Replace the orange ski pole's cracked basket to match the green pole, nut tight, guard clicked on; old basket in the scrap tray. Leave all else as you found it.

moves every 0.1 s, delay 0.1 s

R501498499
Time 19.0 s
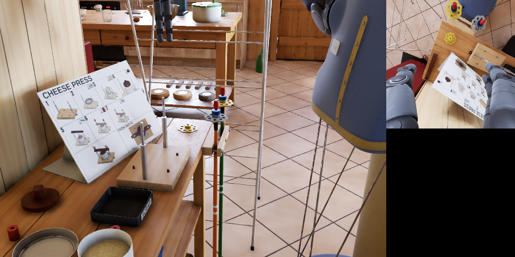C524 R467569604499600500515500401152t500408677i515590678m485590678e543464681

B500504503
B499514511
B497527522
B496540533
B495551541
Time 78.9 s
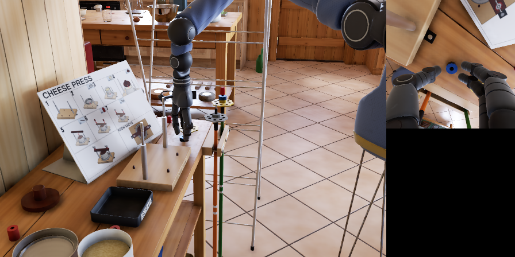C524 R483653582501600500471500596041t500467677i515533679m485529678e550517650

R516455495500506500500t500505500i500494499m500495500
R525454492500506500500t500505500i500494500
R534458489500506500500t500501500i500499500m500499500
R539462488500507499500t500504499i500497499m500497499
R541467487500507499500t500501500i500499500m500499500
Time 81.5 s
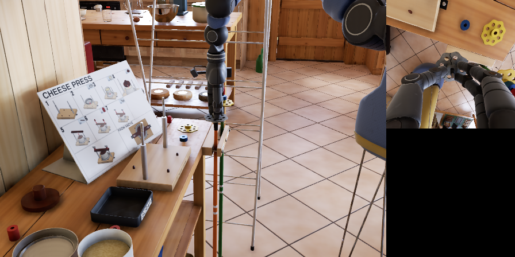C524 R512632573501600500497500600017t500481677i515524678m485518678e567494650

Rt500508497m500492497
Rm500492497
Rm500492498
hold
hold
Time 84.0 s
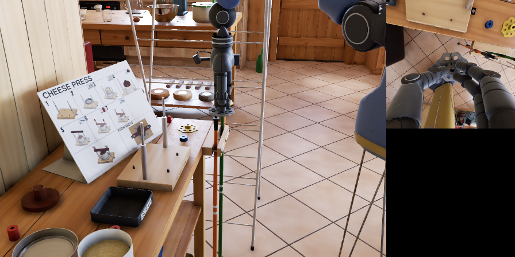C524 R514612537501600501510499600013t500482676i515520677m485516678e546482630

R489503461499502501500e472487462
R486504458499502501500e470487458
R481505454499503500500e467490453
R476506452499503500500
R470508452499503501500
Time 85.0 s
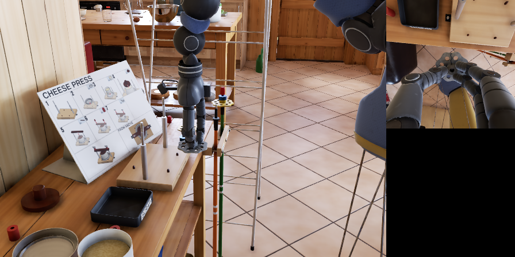C524 R490621493501600501519499598013t500482676i515520677m485516678e514471578

R452513472499503501500e470536482
R450513475499503501500e473532480
R449516479499503501500e477526476
R449518482499502502500e481520472
R452522487500502502500e483521473
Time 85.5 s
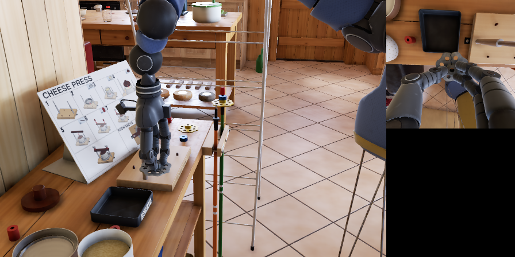C524 R465628477502600500524499597013t500482676i515520677m485516678e500485564

R457525493500503502500e484523477
R471525498e487522485
R483523501
R493517502
R498511501
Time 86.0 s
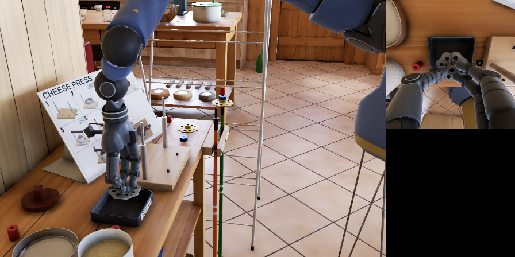C524 R447642473502600500527499596013t500482676i515520677m485516678e493495553

R500506500
hold
hold
hold
hold
hold
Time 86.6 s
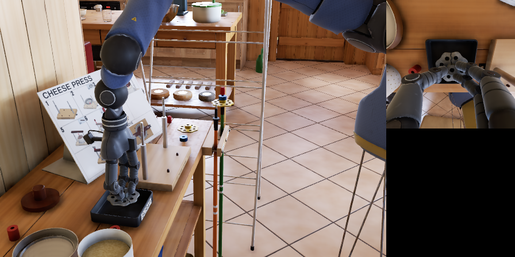C524 R446646473501600500527500596013t500482676i515520677m485516678e492497553

R501503499
R501508499
R501514499
R501517499
R501516500
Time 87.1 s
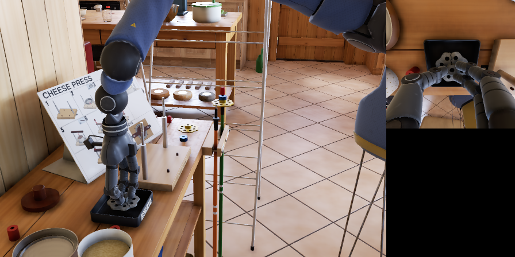C524 R446650473501600500527500596013t500482676i515520677m485516678e491499552

R501511500
R501507500
R502505500t500506498i500497499m500494497
R502503500t500502499i500499500m500498499
Rt500499500i500501500m500501500
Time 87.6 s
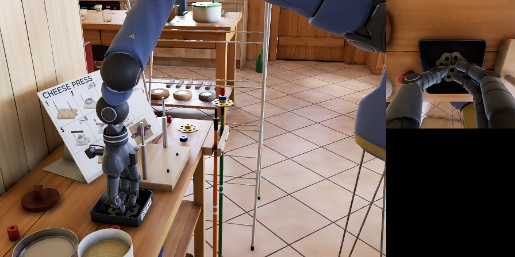C524 R446655473501600500527500596013t500482676i515520677m485516678e489502550

Rt500497500i500502500m500502500
Rt500496500i500504500m500504500
Rt500495500i500505500m500505500
Rt500493501i500507501m500509501
Rt500493502i500507501m500510501
Rt500493502i500506501m500509501
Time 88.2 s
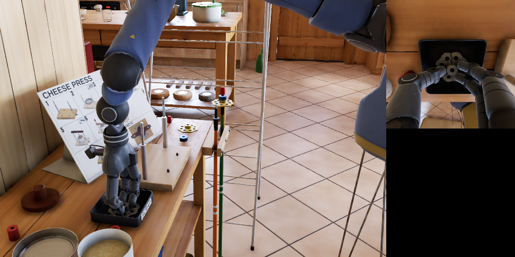C524 R446656473500600500527500596024t500477676i515525677m485521678e489502550

Rt500494501i500505500m500507500
Ri500504501
Rt500497501i500499501m500501500
Rt500502500i500498500m500498500
R501500500t500505499i500497499m500496499
R501496500t500503499i500498499e498505501
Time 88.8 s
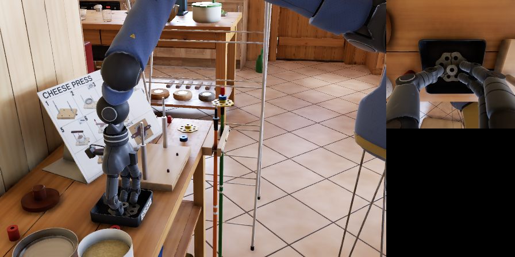C524 R446655473500600500527500596034t500472677i515530678m485529678e489502550

R502490500t500499500i500499500m500500499
R502481500t500495501i500501501m500502501
R501474499t500498501i500498501m500500501
R500463501t500502500i500499500
R497454505t500501500i500497500e511479511
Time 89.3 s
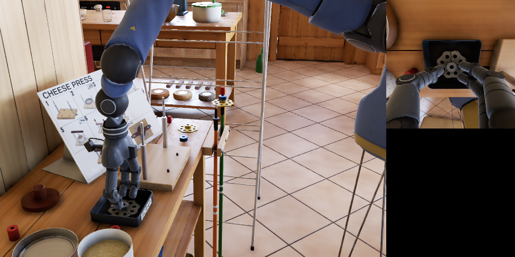C524 R446649473501600500527500596033t500472677i515528678m485527678e491499552

R494449513t500503499i500497499m500498499e513478517
R490449521t500499500i500499500m500499500e514479519
R488453529
R487458534
R488463540
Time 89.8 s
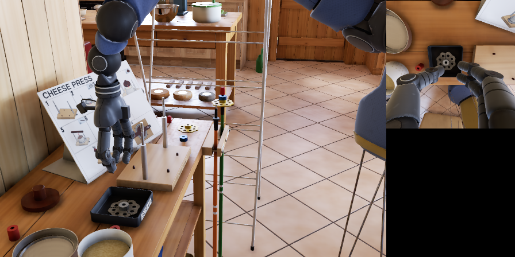C524 R442625482500600499527500596029t500474676i515526678m485525678e498487562

R489468544
R491473548e514494531
R493478550e514498533
R496482553e514500533
R499486553
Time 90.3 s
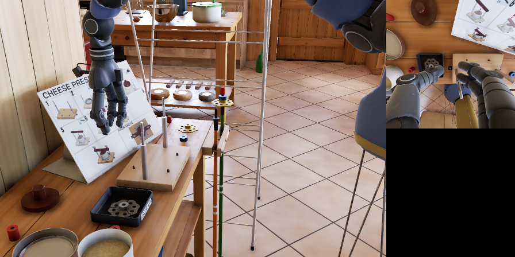C524 R436610505500600499527501596030t500473676i515526678m485525678e508480579

R502489554
R505493555
R509496555
R511499553e518510537
R514502553e519514539
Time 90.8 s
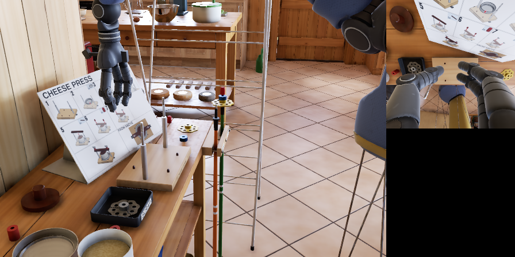C524 R437606534500600499527501596030t500473676i515526678m485525678e518480599

R517504553
R520506551
R523509550
R525511548
R527513546
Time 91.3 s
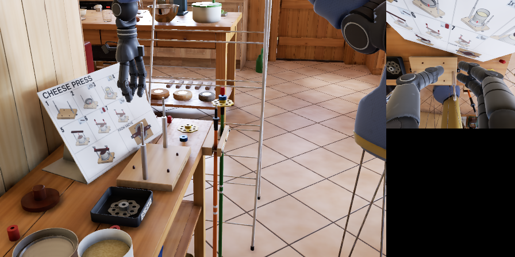C524 R445610561500600499527501596030t500473676i515526678m485525678e531488621

R527514541e524527537
R526514536e522523531
R527515533e523505520
R530517533e525482508
R533519533e526475503
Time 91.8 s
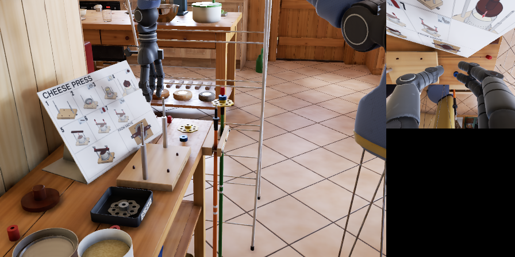C524 R458618583500600499527501596030t500473676i515526678m485525678e545498639

R535521533e527488510
R537526532500501500500e526502516
R538530529
R537532525
R533532519
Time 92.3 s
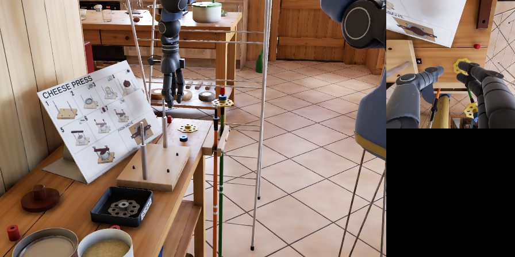C524 R476631599500600500528500596030t500473676i515526678m485525678e560492645

R527531513
R517527507e497508503
R510522504e491505498
R504516502e490504497
R502510500e493508500
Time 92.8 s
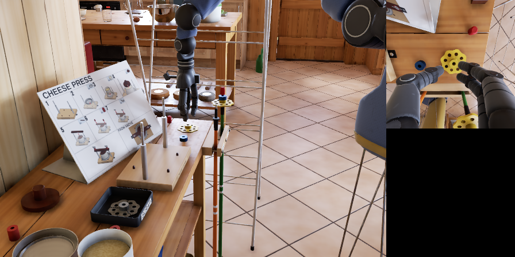C524 R487647606501600500528500596030t500473676i515526678m485525678e563493648

hold
hold
R501498499
R501499499
hold
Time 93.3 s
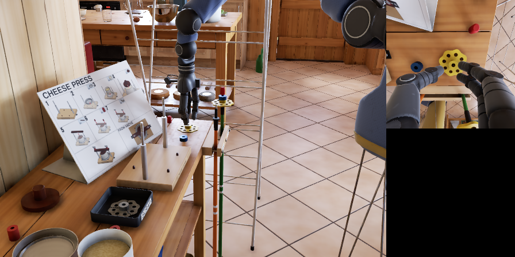C524 R487650606501600500528500596030t500473676i515526678m485525678e562494648

hold
hold
R501498500
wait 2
R500503502
R500508505
R501512504
